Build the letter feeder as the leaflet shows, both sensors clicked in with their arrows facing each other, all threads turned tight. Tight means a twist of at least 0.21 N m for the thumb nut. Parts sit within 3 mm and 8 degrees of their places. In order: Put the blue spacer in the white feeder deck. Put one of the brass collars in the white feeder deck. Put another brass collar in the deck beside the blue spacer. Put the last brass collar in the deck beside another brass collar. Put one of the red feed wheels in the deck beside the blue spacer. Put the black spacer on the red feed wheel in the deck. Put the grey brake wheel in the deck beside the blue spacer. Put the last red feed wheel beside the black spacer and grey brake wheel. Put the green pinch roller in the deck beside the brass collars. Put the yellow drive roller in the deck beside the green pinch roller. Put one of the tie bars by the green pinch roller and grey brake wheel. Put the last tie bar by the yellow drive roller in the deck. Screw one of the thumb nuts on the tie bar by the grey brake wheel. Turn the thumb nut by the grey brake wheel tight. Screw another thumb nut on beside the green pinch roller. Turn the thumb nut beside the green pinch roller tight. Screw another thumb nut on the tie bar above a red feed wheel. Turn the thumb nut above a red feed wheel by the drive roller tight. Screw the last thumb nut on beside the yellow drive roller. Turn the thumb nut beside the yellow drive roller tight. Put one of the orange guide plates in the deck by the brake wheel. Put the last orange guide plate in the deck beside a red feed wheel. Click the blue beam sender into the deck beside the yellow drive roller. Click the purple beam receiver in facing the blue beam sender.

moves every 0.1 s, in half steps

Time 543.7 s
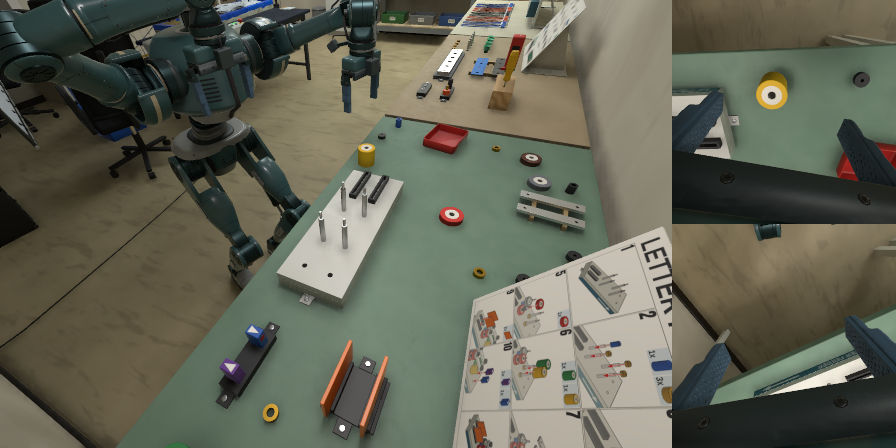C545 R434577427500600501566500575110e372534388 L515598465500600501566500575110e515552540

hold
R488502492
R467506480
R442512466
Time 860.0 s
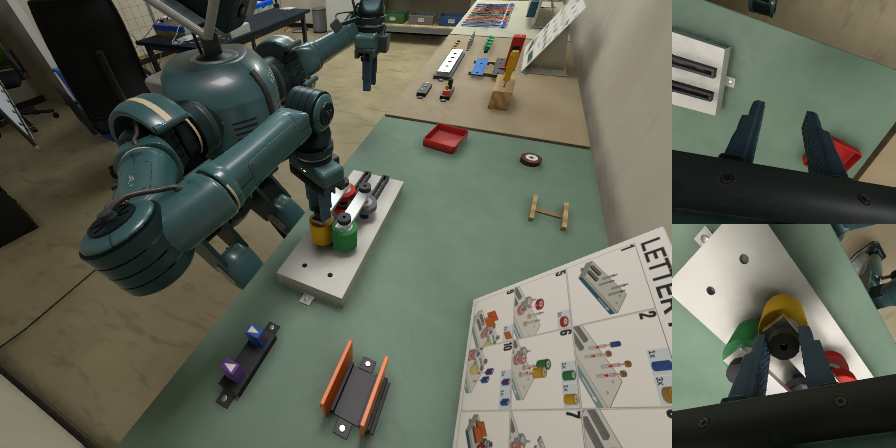C545 R487610366499600500437499578028e445565305 L520583460500600500536500593037e521560528

hold
R500500500500526500500
R500500500500574500500
R500500500500610500504e494482500
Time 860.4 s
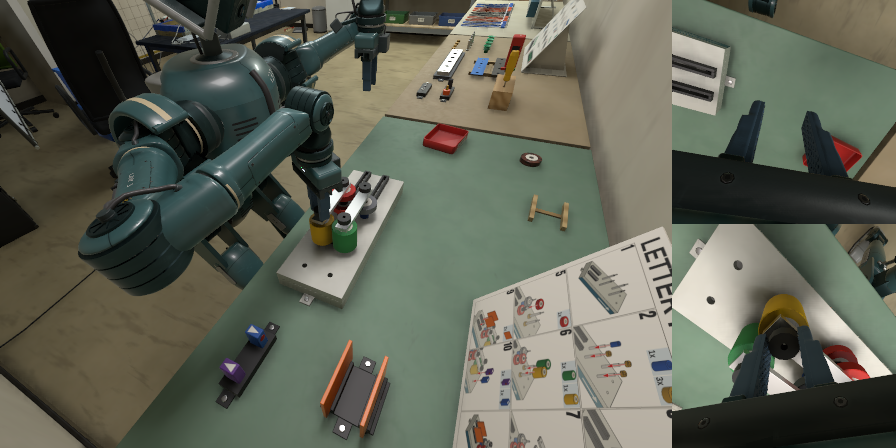C545 R487610366499600500457499590027e445565305 L520583460500600500536500593037e521560528

R500500500500622500500
R500500500500622500500
R500500500500620500500e494484500
R500500500500620500500
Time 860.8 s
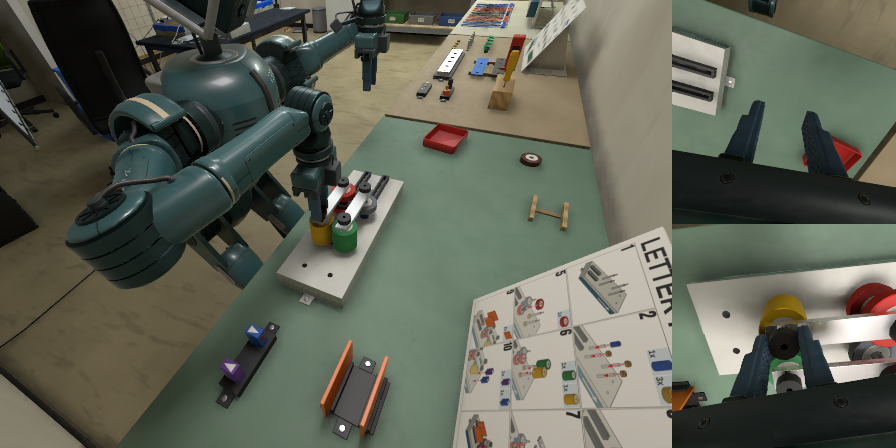C545 R487610366499600501542500591027e443561306 L520583460500600500536500593037e521560528

R498500499499622502500
R498500499499624502500e497482503
R498500499499622502500
R498500499499620502500
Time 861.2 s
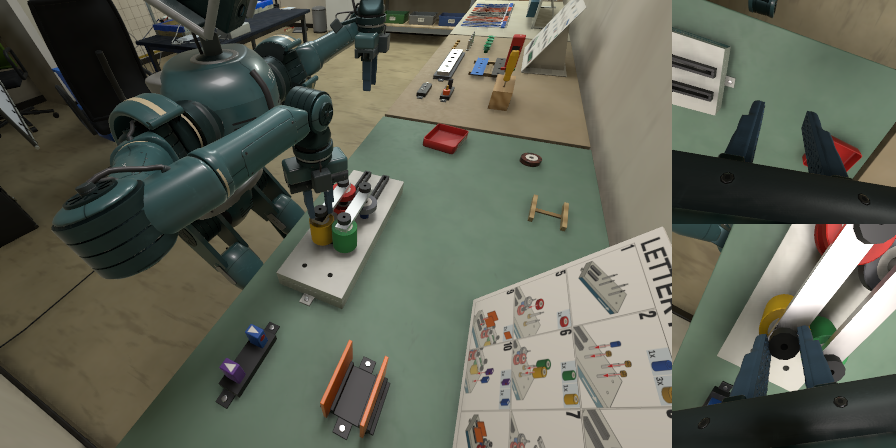C545 R487610366500600501597500525027e443558306 L520583460500600500536500593037e521560528

R498500499499622502500e495480503
R498500499499624502500
R498500499499622502500
R498500499499622502500e496480505
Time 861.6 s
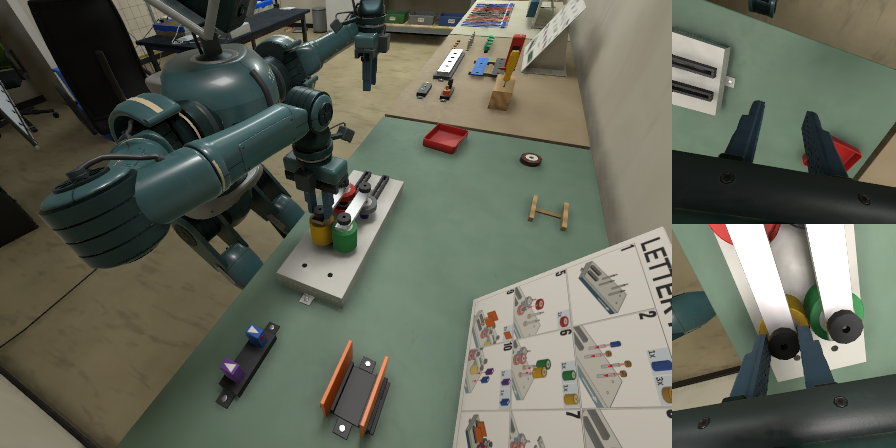C545 R487610366500600501586500450027e442555307 L520583460500600500536500593037e521560528

R498500499499622502500
R498500499499624502500
R498500499499622502500e496478505
R498500499500622500500
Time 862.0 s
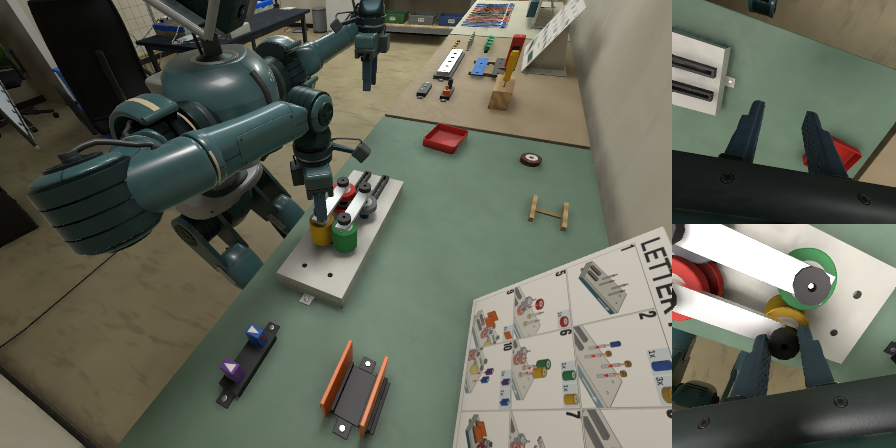C545 R487610366500600500505500400027e441550308 L520583460500600500536500593037e521560528

R498500499500624500500
R498500499500622500500e494476506
R498500499500622500500
R498500499500620500500
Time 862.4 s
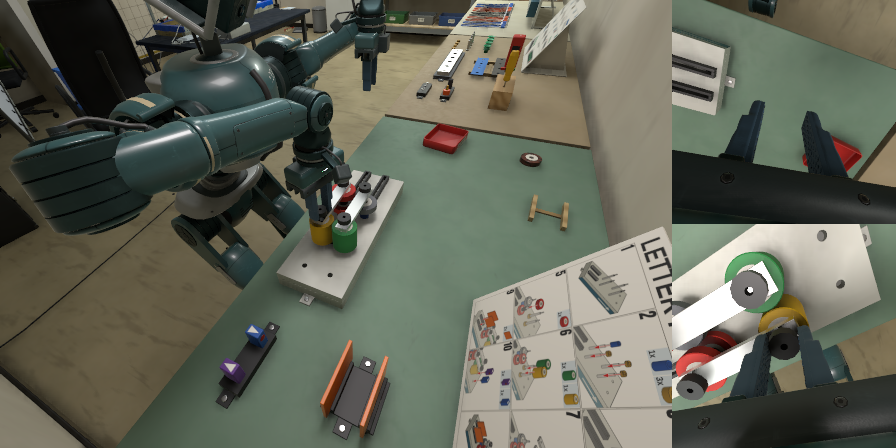C545 R487610366500600500425500434027e440545309 L520583460500600500536500593037e521560528

R498500499500620500500e493476508
R499500497500620500500
R499500497500622500500
R499500497500598500500e495480509
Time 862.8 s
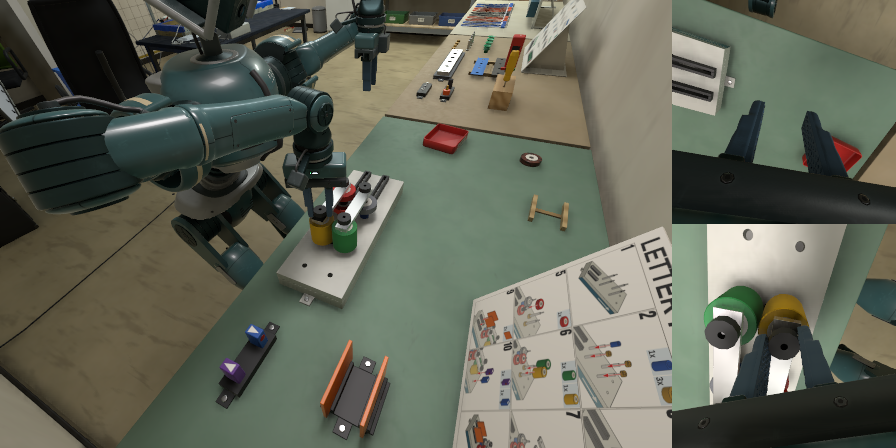C545 R487610366499600500401499515027e439541311 L520583460500600500536500593037e521560528

R499500497500550500500
R501500498500514500500
hold
hold
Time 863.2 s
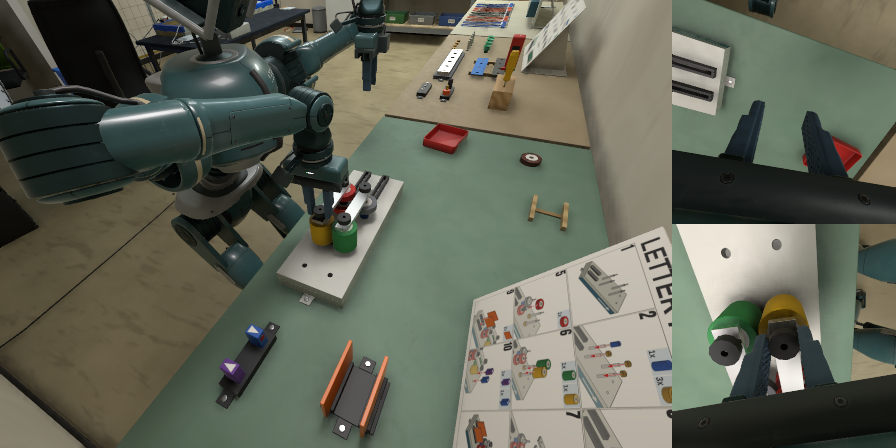C545 R487610366499600500407499537027e439539312 L520583460500600500536500593037e521560528

R501500498500498500510
R501500498500498500508
hold
R500500500
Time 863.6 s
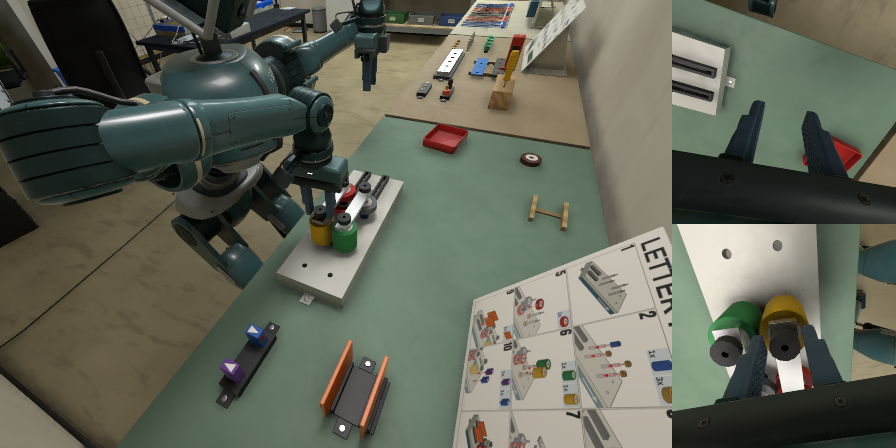C545 R487610366499600500407499536035e438539312 L520583460500600500536500593037e521560528

R500500500500474500500
R500500500500426500500
R500500500500392500500
R498500499500378500500e503522491
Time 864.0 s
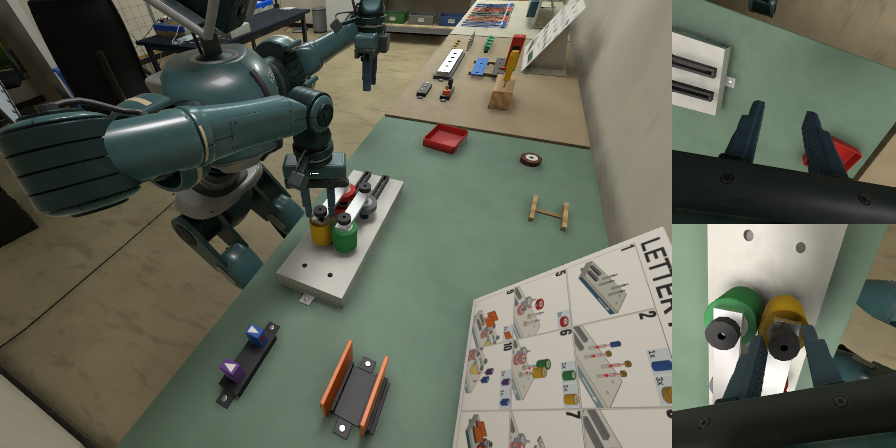C545 R487610366499600500400499492035e439543310 L520583460500600500536500593037e521560528

R500500500500378500500
R500500500502378501500
R500502500502378501500
R500502500500376500500e504518495
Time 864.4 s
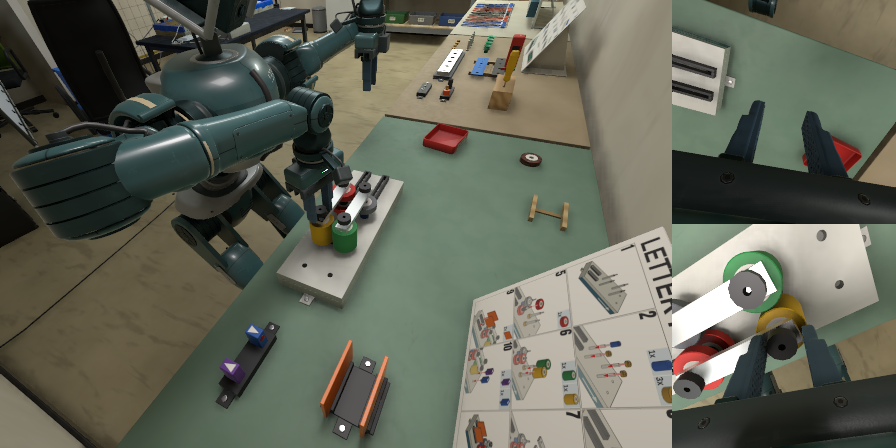C545 R487610366499600501434500425035e440548308 L520583460500600500536500593037e521560528

R500500500500378500500
R499498502500380500500
R500500500500378500500
R500502500500376500500e504516495
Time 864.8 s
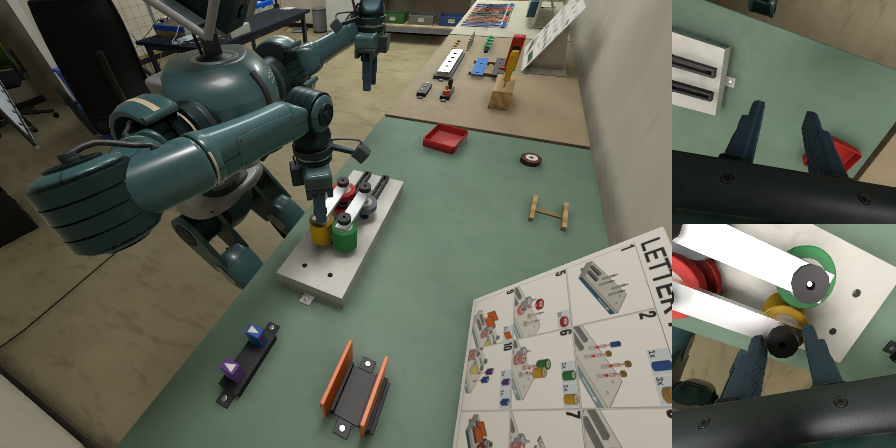C545 R487610366499600500516500401035e441552307 L520583460500600500536500593037e521560528

R500502500500376500500
R500500500502378501500
R500500500502378501500
R500500500500380500500e503512497
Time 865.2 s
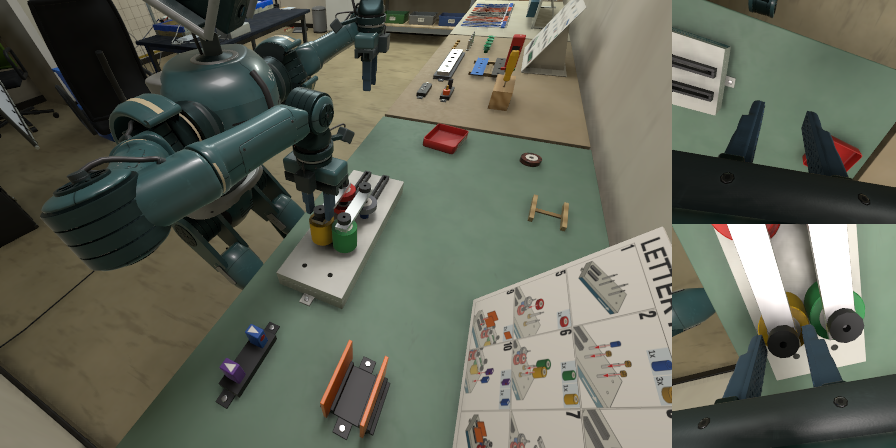C545 R487610366499600501592501461035e442556306 L520583460500600500536500593037e521560528

R500500500501378498500
R500500500500376500500
R500500500500378500500
R501500503500378500500e506512500
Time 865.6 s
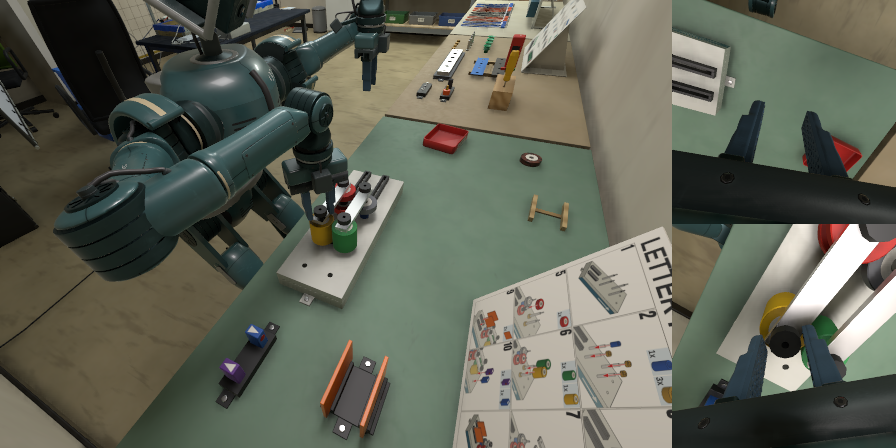C545 R487610366499600500588500547035e443560306 L520583460500600500536500593037e521560528

R500500500500378500500
R500500500500380500500
R500500500500378500500
R500500500500376500500e503510499
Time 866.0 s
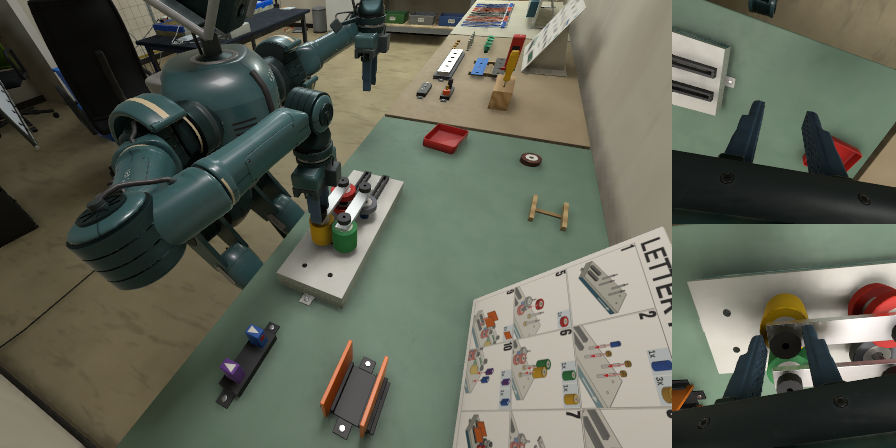C545 R487610366499600500520500598035e444563305 L520583460500600500536500593037e521560528

R499502502500378500500
R500500500500378500500
R500500500500406500500
R500500500500452500500
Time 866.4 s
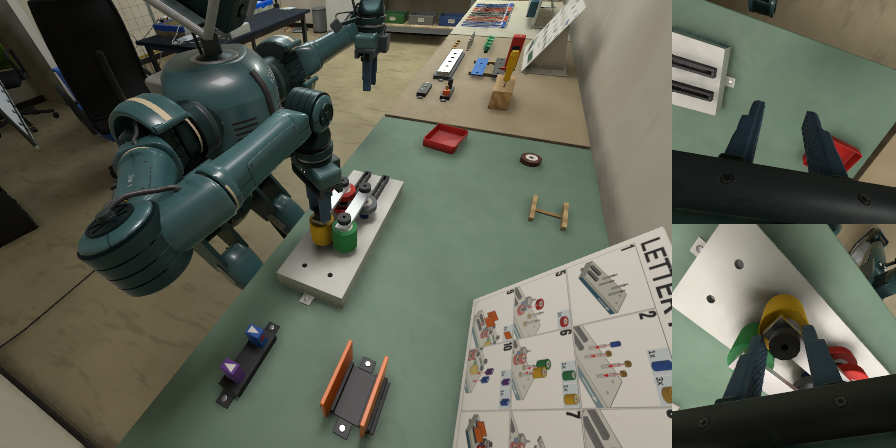C545 R487610366499600500442499581035e444566305 L520583460500600500536500593037e521560528

hold
hold
hold
R500500500500502500485
hold
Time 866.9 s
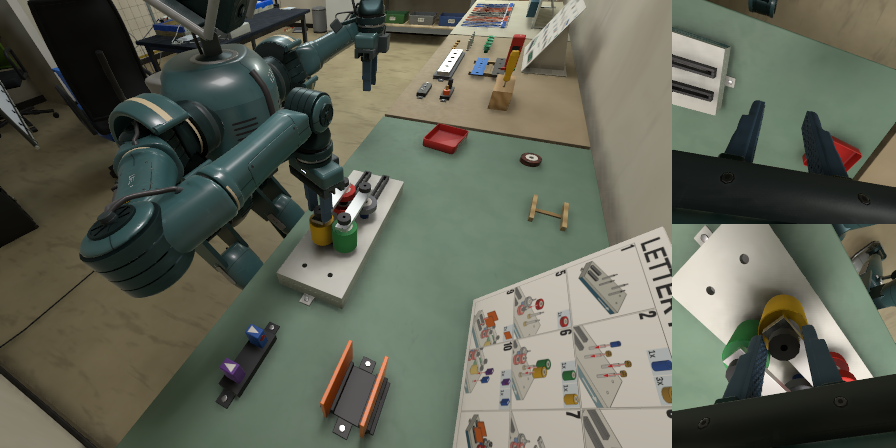C545 R487610366499600500437499578035e445566305 L520583460500600500536500593037e521560528

hold
hold
hold
hold
R500500500500526500504
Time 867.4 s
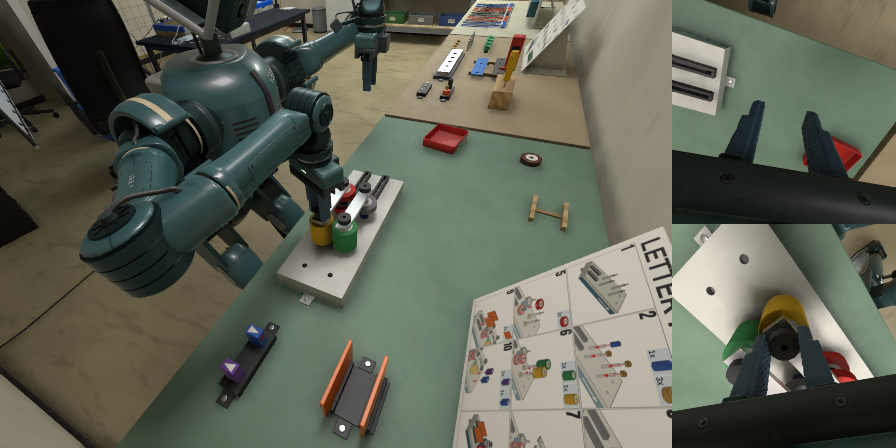C545 R487610366499600500437499578027e445566305 L520583460500600500536500593037e521560528

R500500500500572500500e496484501
R500500500500608500500
R500500500500620500500
R500500500500622500500
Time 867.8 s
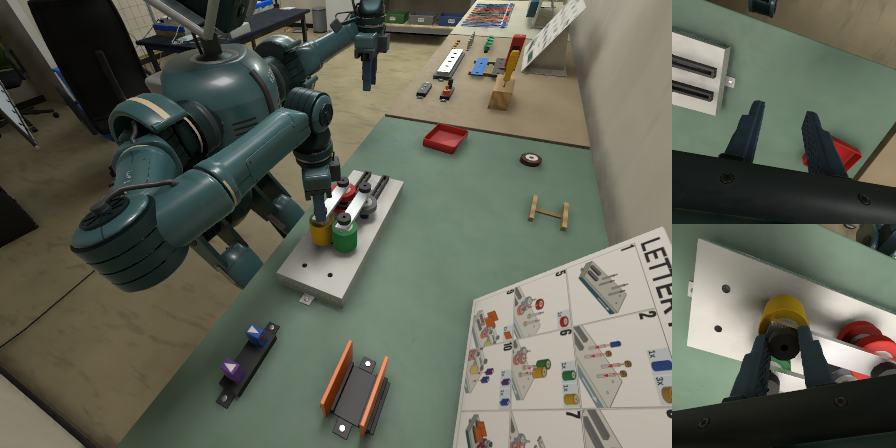C545 R487610366499600500499500600027e444563305 L520583460500600500536500593037e521560528

R500500500499624502500e496482501
R498500499499624502500
R498500499500622500500
R498500499500622500500e495482503
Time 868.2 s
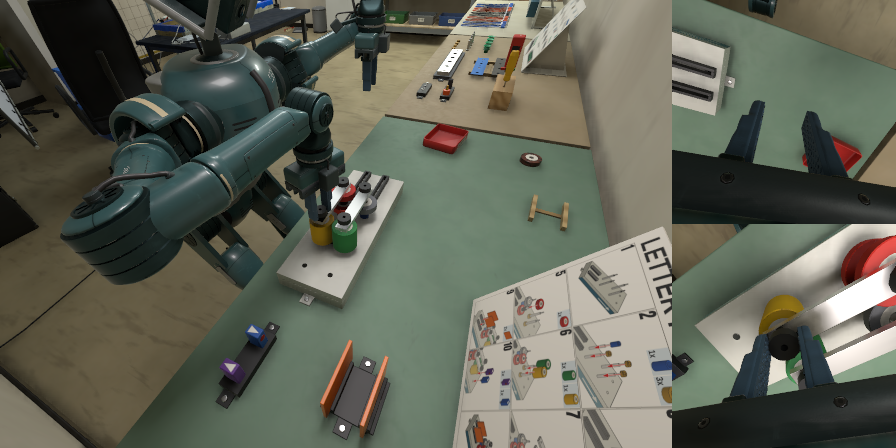C545 R487611366499600501569500572027e443560306 L520583460500600500536500593037e521560528

R498500499499624502500
R498500499499624502500
R498500499499622502500e496480505
R498500499499622502500
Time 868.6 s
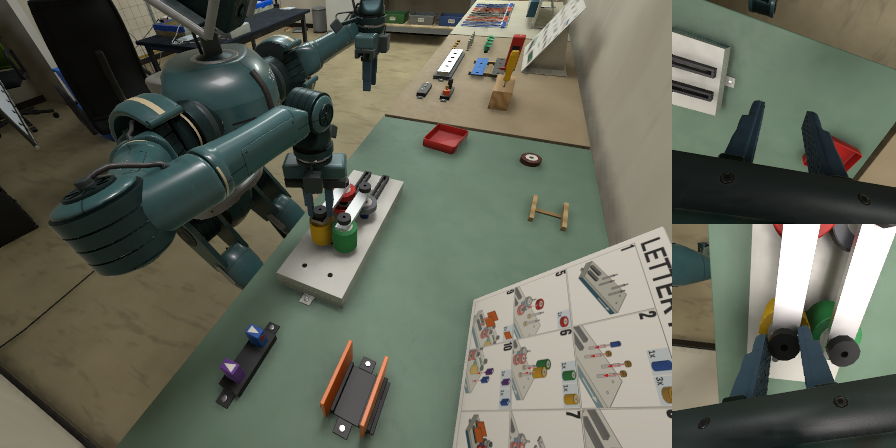C545 R487611366500600501598501480027e442556306 L520584460500600500536500593037e521560528

R498500499499622502500
R498500499499622502500e498480506
R498500499499622502500
R498500499499622502500
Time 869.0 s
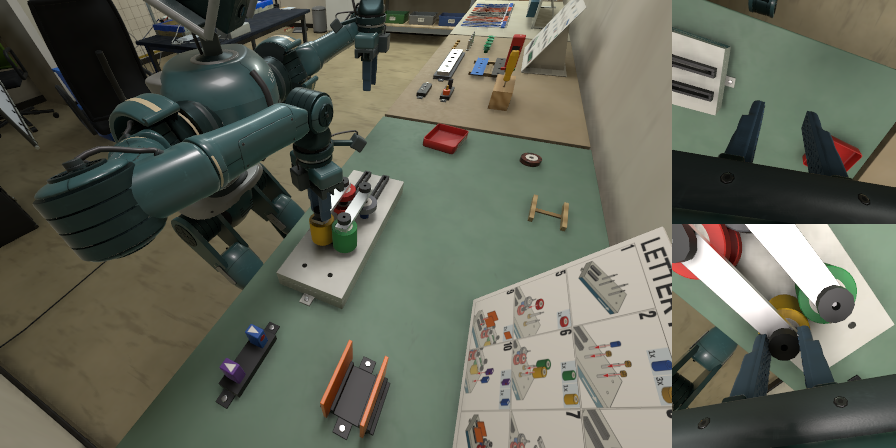C545 R488611366500600500547500412027e441552307 L520583460500600500536500593037e521560528

R498500499501622503500e494480504
R498500499501622503500
R498500499499622502500
R498500499499620502500e496476507
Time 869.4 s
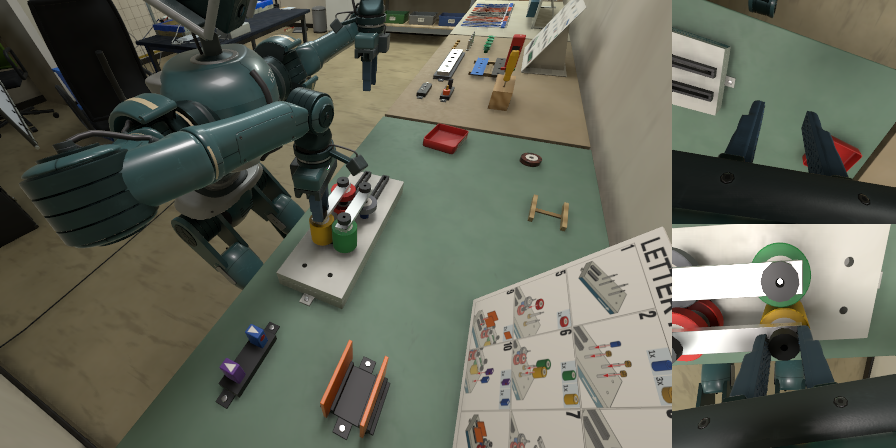C545 R488611366499600501462500408027e441549308 L520583460500600500536500593037e521560528

R498500499500622500500
R499500497500622500500
R499500497499624502500e494476511
R499500497499622502500
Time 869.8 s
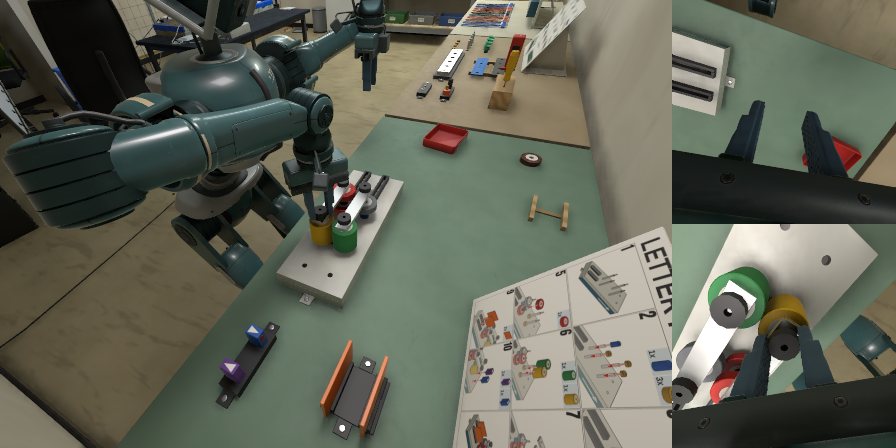C545 R487611366499600501404500472027e439544310 L520584460500600500536500593037e521560528

R499500497500622500500
R501500498500596500500
R501500498499548502500
hold
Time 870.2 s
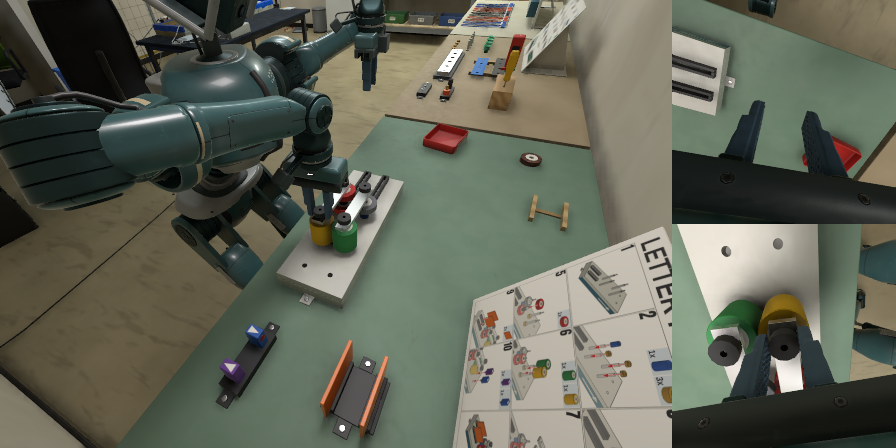C545 R487611366499600501407499536027e438540311 L520583460500600500536500593037e521560528

hold
R501500498500500500510
R501500498500500500508
hold
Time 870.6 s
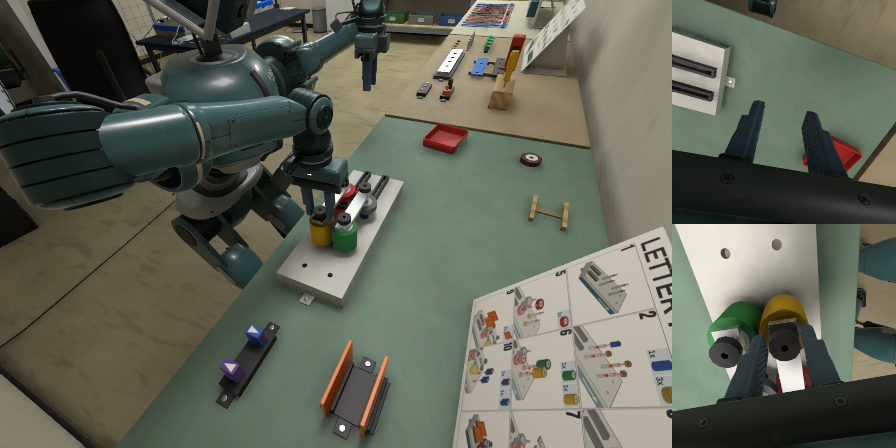C545 R487611366499600501407499537035e438540311 L520583460500600500536500593037e521560528

hold
R500500500500492500500
R500500500500454500500e503502499
R500500500500412500500
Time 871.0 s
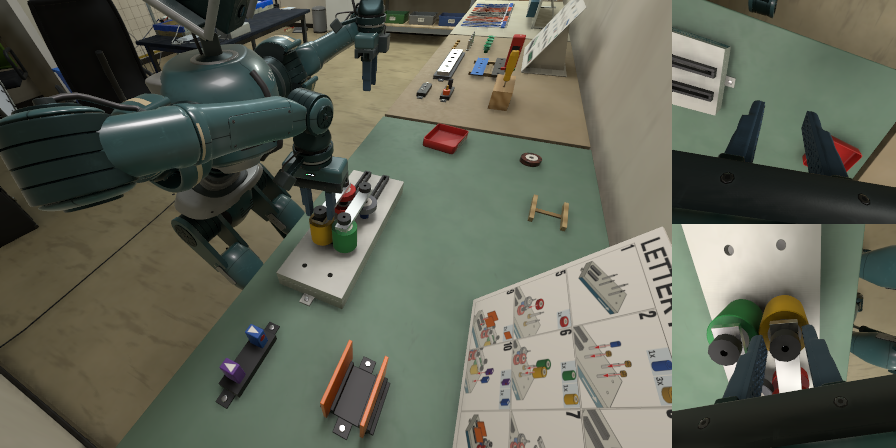C545 R487611366499600501403499524035e438541311 L520583460500600500536500593037e521560528

R500500500500390500500
R500500500500384500500
R500498500500384500500
R500500500500384500500e506516496
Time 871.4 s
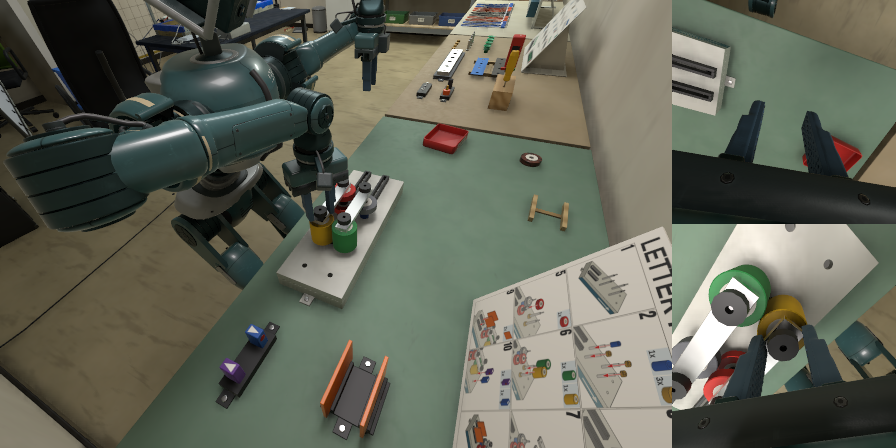C545 R487611366499600501411499455035e440546309 L520583460500600500536500593037e521560528

R500500500500384500500
R500500500500384500500
R500500500500386500500
R500500500500384500500
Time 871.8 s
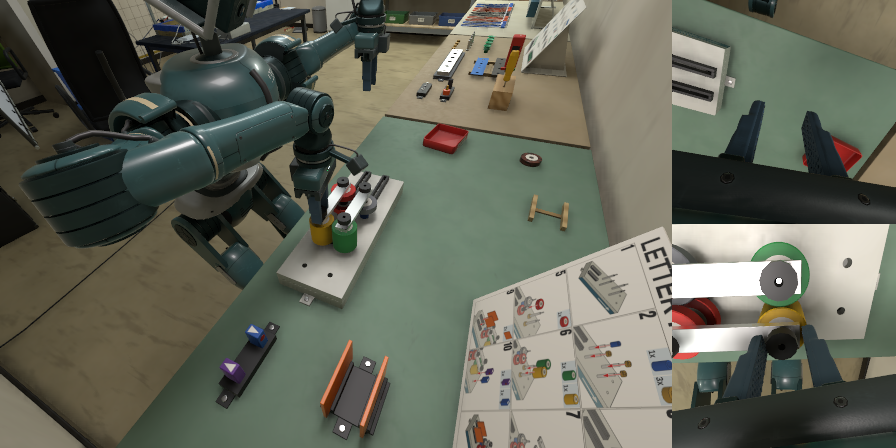C545 R487611366499600500484500401035e441550308 L520583460500600500536500593037e521560528

R500500500500384500500e503516497
R500500500502386501500
R500500500502386501500
R500500500500386500500e504516495
